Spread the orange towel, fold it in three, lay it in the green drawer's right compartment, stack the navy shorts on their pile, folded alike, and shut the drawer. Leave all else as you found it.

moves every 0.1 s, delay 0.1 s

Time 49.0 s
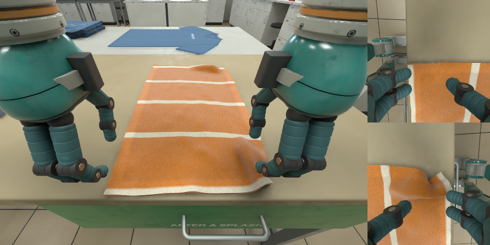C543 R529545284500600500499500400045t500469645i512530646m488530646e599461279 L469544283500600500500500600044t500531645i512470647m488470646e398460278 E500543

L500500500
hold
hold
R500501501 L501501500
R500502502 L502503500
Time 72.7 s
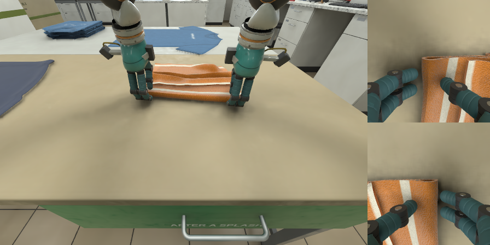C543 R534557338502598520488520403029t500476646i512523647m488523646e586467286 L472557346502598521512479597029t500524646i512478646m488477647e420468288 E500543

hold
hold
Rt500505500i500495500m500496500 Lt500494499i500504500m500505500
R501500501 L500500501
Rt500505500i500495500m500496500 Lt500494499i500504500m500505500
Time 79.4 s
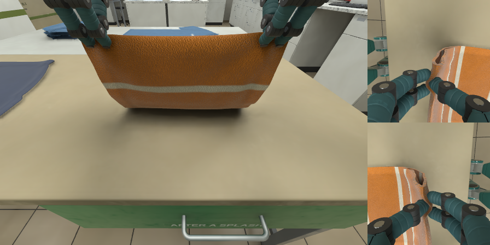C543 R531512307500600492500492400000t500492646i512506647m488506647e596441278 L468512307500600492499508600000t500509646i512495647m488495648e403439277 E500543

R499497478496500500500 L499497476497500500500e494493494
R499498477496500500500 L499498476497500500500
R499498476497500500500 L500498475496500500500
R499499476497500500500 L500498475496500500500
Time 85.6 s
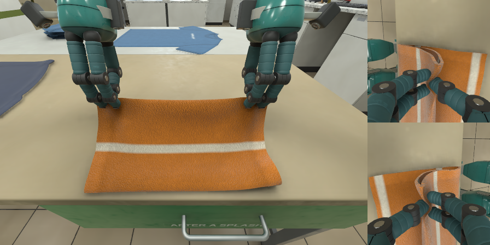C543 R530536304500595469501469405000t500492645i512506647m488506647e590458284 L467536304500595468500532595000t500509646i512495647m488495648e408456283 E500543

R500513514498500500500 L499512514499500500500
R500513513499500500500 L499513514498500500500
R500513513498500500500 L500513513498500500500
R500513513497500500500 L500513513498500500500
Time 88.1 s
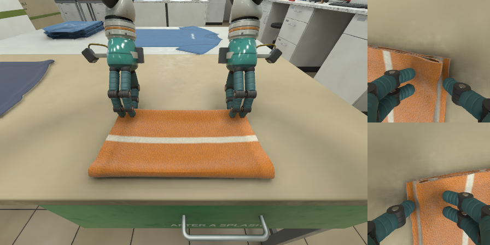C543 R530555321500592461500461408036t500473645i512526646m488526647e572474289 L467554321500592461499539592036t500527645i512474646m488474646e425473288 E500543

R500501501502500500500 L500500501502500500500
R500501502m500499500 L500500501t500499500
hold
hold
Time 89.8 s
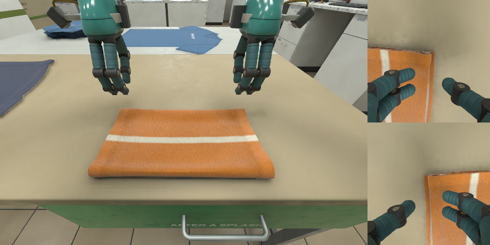C543 R531538324500600499500499400035t500474645i512526646m488525647e589455284 L466538324500600498499502600034t500526645i512474646m488475646e408452283 E500543

R501487494506500500500 L499487492506500500500
R501491496504500500500 L499491495504500500500
R501495498 L500496497
hold
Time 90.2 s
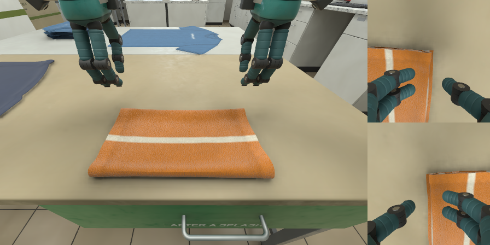C543 R532532321500600509500509400035t500474645i512526646m488525647e593449281 L465532321500600508499492600034t500526645i512474646m488475646e404447280 E500543

hold
hold
B498501500
B492502500
B482505500
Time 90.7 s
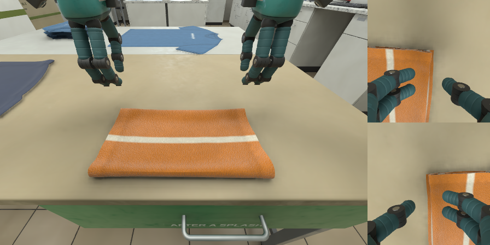C543 R532531321500600509500509400035t500474645i512526646m488525647e594449281 L465531320500600508499492600034t500526645i512474646m488475646e404446280 E500543

B472508500
R499498497 L499498497 B464510500
B456512501
B450514501
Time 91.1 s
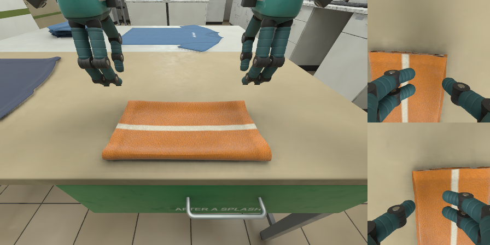C543 R532531321500600508501508400035t500474645i512526646m488525647e594449281 L465531320500600508499492600034t500526645i512474646m488475646e404446280 E500543

B444515501
B440517500
B437518500
B435518501
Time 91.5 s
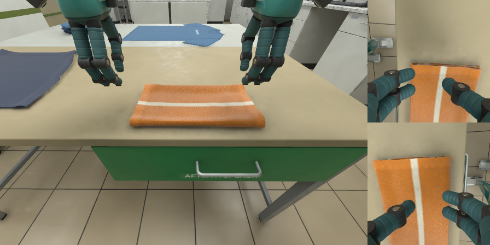C543 R532531321500600508501508400035t500474645i512526646m488525647e593449281 L465531320500600508499492600034t500526645i512474646m488475646e404446280 E500543

B435518501
B435518501
B437517500
B441516500
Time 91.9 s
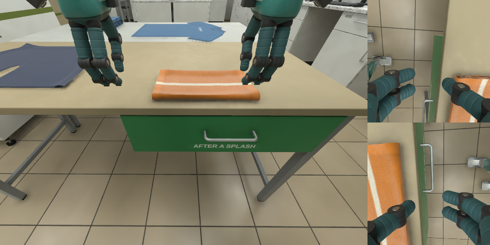C543 R532531321500600509501509400035t500474645i512526646m488525647e594449281 L465531320500600508499492600034t500526645i512474646m488475646e404446280 E500543

B446515501
B451514501
B458512500
B466510500
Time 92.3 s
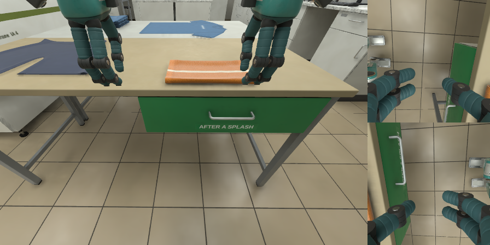C543 R532531321500600509501509400035t500474645i512526646m488525647e594449282 L465531321500600509499491600034t500526645i512474646m488475646e404447280 E500543

B474507500
B483504500
B492502500
hold
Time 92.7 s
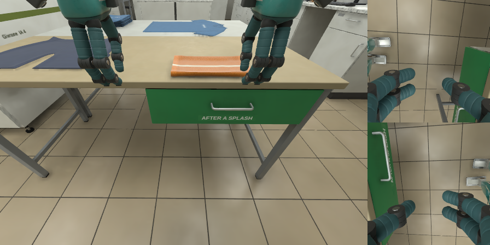C543 R532531321500600509501509400035t500474645i512526646m488525647e594449282 L465531321500600509499491600034t500526645i512474646m488475646e404447280 E500543

hold
hold
hold
hold
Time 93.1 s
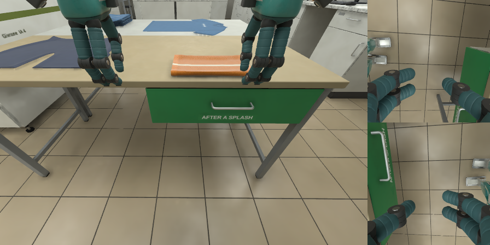C543 R532531321500600508501508400035t500474645i512526646m488525647e594449281 L465531320500600508499492600034t500526645i512474646m488475646e404446280 E500543

hold
hold
R501503501502500500500t500498500i500502500m500502500
R503506502504500500500
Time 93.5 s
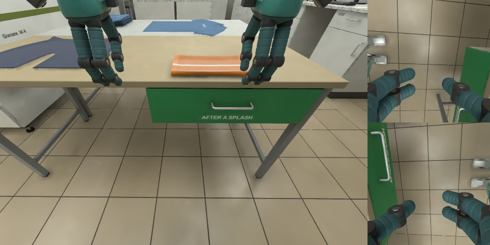C543 R532531321500600509501509400035t500474645i512526646m488525647e594449281 L465531320500600508499492600034t500526645i512474646m488475646e404446280 E500543

R505511504507500500500i500501500
R506516506509500500500
R508520508512500500500
R508523510514500500500
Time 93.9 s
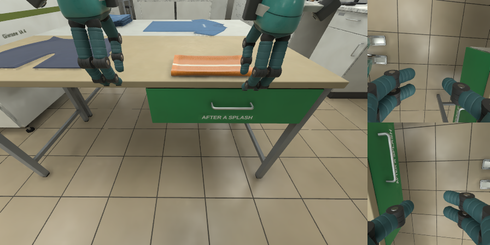C543 R534536323500598518501518402038t500472645i512527646m488527647e595451281 L465531320500600508499492600034t500526645i512474646m488475646e404446280 E500543

R508525510515500500500
R508525512516500500500
R509526513516500500500
R508527513516500500500
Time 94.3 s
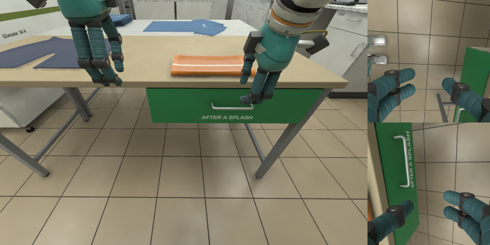C543 R538548329500591542500542409038t500472645i512527646m488527647e599460280 L465531320500600508499492600034t500526645i512474646m488475646e404446280 E500543

R508527514516500500500
R509526516516500500500
R509526516516500500500
R508527516516500500500
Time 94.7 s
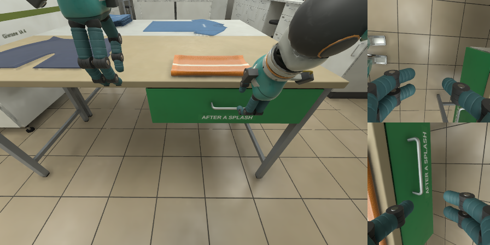C543 R541558335500580559500559420038t500472645i512527646m488527647e600470279 L465531320500600508499492600034t500526645i512474646m488475646e404446280 E500543

R507527517516500500500
R507526518515500500500
R507526518514500500500
R507526519514500500500
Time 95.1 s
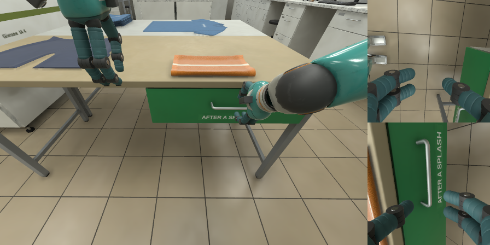C543 R544569343500565576500576435038t500472645i512527646m488527647e599485277 L465531320500600508499492600034t500526645i512474646m488475646e404446280 E500543

R506522517512500499500
R504518514509500499500
R503513511507500500500
R503509507505500500500
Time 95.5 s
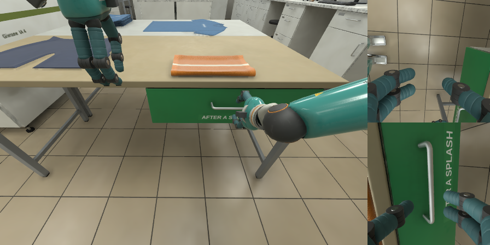C543 R547579350500551586500586449038t500472645i512527646m488527647e595498274 L465531320500600508499492600034t500526645i512474646m488475646e404446280 E500543

R501505504
hold
hold
L500500500
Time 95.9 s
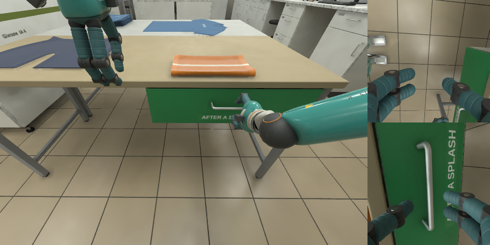C543 R547581353500547588500588453038t500472645i512527646m488527647e593502273 L465531320500600508499492600034t500526645i512474646m488475646e404446280 E500543

hold
R500501503
R500504507e494500503
R500507512e489503504
R500510517
R500511518
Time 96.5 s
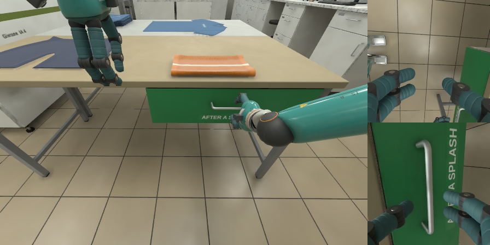C543 R547583356500547588500588453038t500472645i512527646m488527647e590503274 L465531320500600508499492600034t500526645i512474646m488475646e404446280 E500543

R500511517
R501508514
R500505509
R500502504
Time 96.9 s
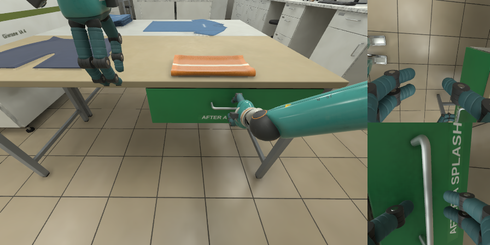C543 R547587363500547588500588453038t500472645i512527646m488527647e584506274 L465531320500600508499492600034t500526645i512474646m488475646e404446280 E500543

hold
hold
Rt500504500i500496500m500495500
hold
Rt500504500i500496500m500495500
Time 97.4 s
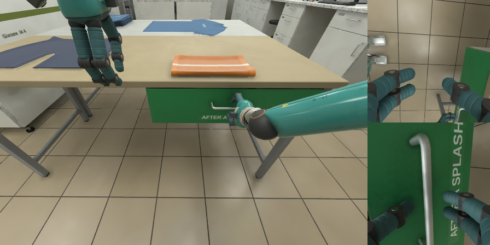C543 R547588364500547588500588453035t500474645i512525646m488525647e583507274 L465531320500600508499492600034t500526645i512474646m488475646e404446280 E500543

Rt500504500i500496500m500495500
Rt500504500i500496500m500495500
Rt500504500i500496500m500495500
Rt500504500i500496500m500495500
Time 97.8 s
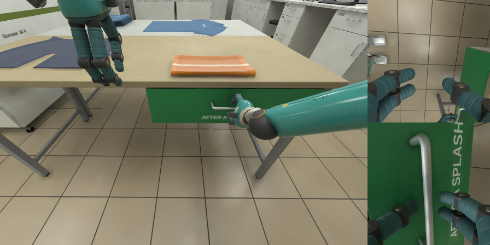C543 R547588364500547588500588453024t500478645i512521646m488519647e583507274 L465531320500600508499492600034t500526645i512474646m488475646e404446280 E500543

Rt500504500i500496500m500495500
Rt500504500i500496500m500495500
Rt500504500i500496500m500495500
Rt500504500i500496500m500495500
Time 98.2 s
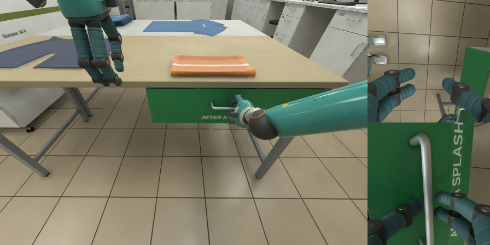C543 R547588364500547588500588453015t500483645i512516646m488513647e583507274 L465531320500600508499492600034t500526645i512474646m488475646e404446280 E500543

Rt500504500i500496500m500495500
Rt500504500i500496500m500495500
Rt500504500i500496500m500495500
Rt500504500i500496500m500495500
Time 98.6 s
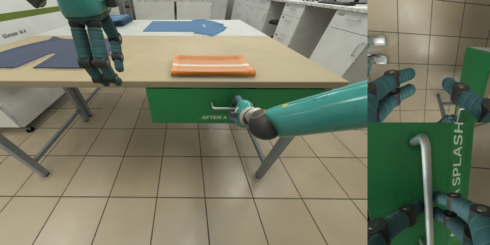C543 R547588364500547588500588453005t500488645i512512646m488508647e583507274 L465531320500600508499492600034t500526645i512474646m488475646e404446280 E500543

Rt500504500i500496500
Rt500499500i500496500m500499499
Ri500495500
Rt500505498i500498499m500495498
R500500500t500515494i500492496m500488495
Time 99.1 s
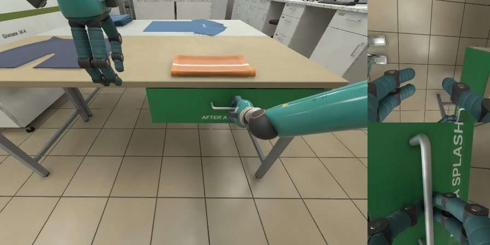C543 R547588364500547588500588453001t500489645i512507647m488506647e583507274 L465531320500600508499492600034t500526645i512474646m488475646e404446280 E500543

Rt500522488i500486492m500482491
Rt500522487i500484491m500481490
Rt500520489m500481490
hold
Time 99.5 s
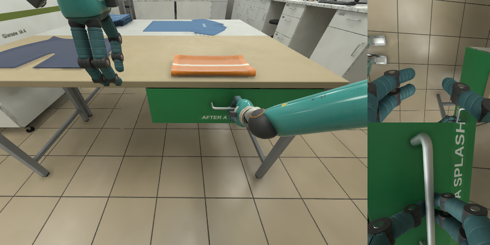C543 R547588365500547588500588453000t500495644i512504644m488502646e582507274 L465531320500600508499492600034t500526645i512474646m488475646e404446280 E500543

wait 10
R500500495
R500500494
R500500492
R500500490
R499500489
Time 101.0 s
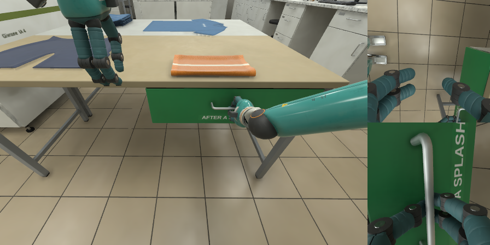C543 R547588364500547588500588453000t500495644i512504645m488502646e582507274 L465531320500600508499492600034t500526645i512474646m488475646e404446279 E500543

R499500486t500520488
R499500484
R499500485
R500500487
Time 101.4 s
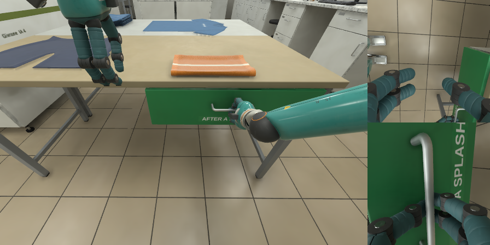C543 R547588361500547588500588453000t500495644i512504645m488502646e584507274 L465531320500600508499492600034t500526645i512474646m488475646e404446279 E500543

R500500490
R500500491
hold
hold
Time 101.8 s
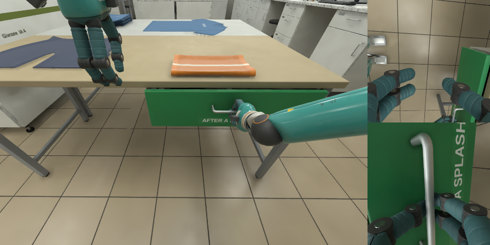C543 R547588359500547588500588453000t500495644i512504645m488502646e586507273 L465531320500600508499492600034t500526645i512474646m488475646e404446279 E500543

hold
R500500491
R500500488
R500500483
R500500480
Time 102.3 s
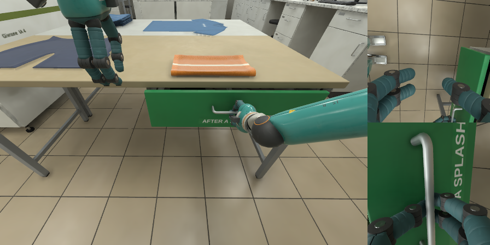C543 R547588358500547588500588453000t500495644i512504645m488502646e587507273 L465531320500600508499492600034t500526645i512474646m488475646e404446279 E500543

R500500475
R500500472
R500500469e513499494
R500500469e512499494
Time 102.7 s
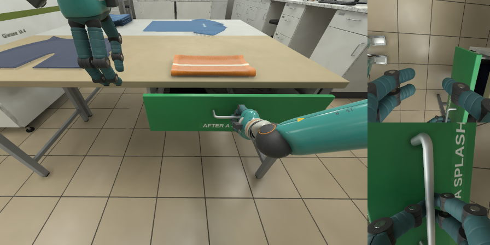C543 R547588350500547588500588453000t500495644i512504645m488502646e591507271 L465531320500600508499492600034t500526645i512474646m488475646e404446279 E500543

R500500469e512501493
R500500469e511502492
R500501468e511502492
R500500468e510502492
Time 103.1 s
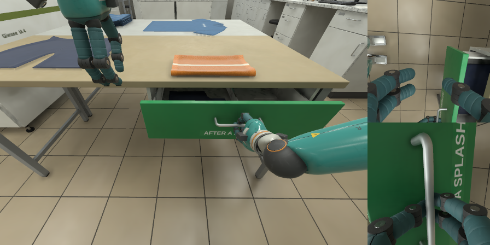C543 R547588339500547588500588453000t500495644i512504645m488502646e595507268 L465531320500600508499492600034t500526645i512474646m488475646e404446279 E500543

R500501468e510503492
R500501468
R500501468
R500501468
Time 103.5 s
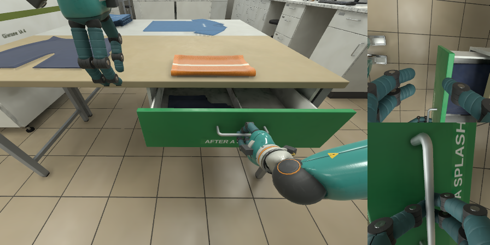C543 R547588329500547588500588453000t500495644i512504644m488502646e599508266 L465531320500600508499492600034t500526645i512474646m488475646e404446280 E500543

R500501468
R500501468
R500501468
R500501468
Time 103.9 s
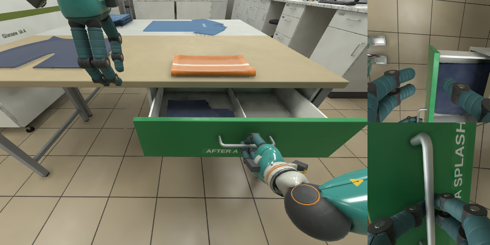C543 R547588318500547588500588453000t500495644i512503644m488502646e602510262 L465531320500600508499492600034t500526645i512474646m488475646e404446280 E500543

R500501468e505505492
R501501467e504505492
R501501468
R500501469
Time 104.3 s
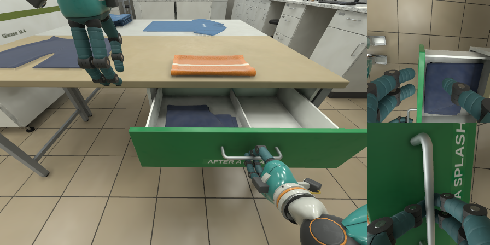C543 R547588307500547588500588453000t500495644i512503644m488502646e603512259 L465531320500600508499492600034t500526645i512474646m488475646e404446280 E500543

R500501472500500500500
R501501476
R501501481
R501501485
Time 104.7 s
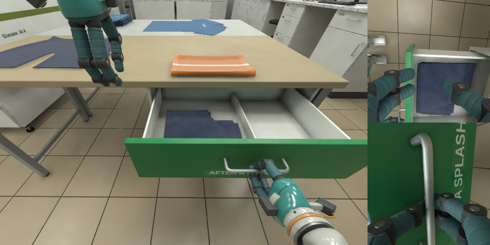C543 R547588298500546589500589454000t500495644i512503644m488501646e605514255 L465531320500600508499492600034t500526645i512474646m488475646e404446280 E500543

R501501489
hold
hold
hold
R501501487
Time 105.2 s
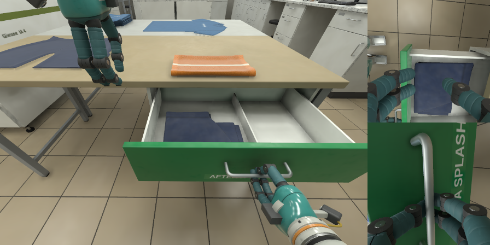C543 R547588296500546589500589454000t500495644i512503644m488501646e605515254 L465531320500600508499492600034t500526645i512474646m488475646e404446280 E500543

R501501481
R501501478
R501501478
R501501479
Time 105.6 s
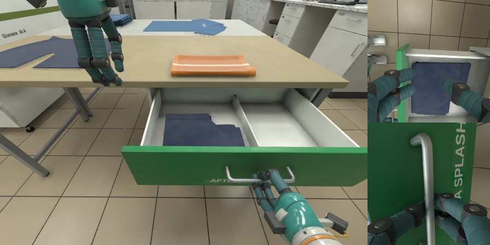C543 R547588292500546589500589454000t500495644i512503644m488501646e605516253 L465531320500600508499492600034t500526645i512474646m488475646e404446280 E500543

R501501479
R501501478e500504495
R501501479
R501501485
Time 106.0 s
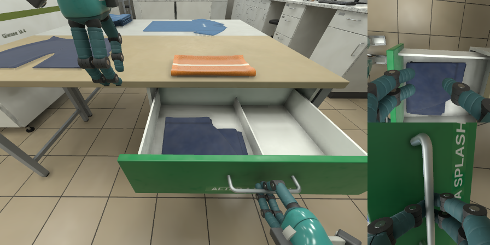C543 R547588285500546589500589454000t500495644i512503644m488501646e606518251 L465531320500600508499492600034t500526645i512474646m488475646e404446280 E500543

R501501490
hold
hold
R501501488
R501501483
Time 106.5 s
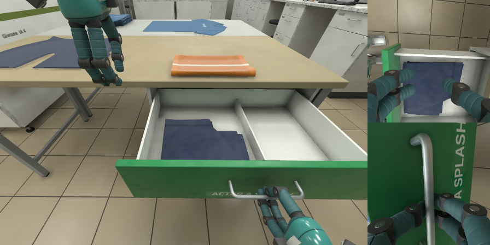C543 R547588283500546589500589454000t500495644i512503644m488501646e605518250 L465531320500600508499492600034t500526645i512474646m488475646e404446280 E500543

R501501480
R501501481
R501501485
hold
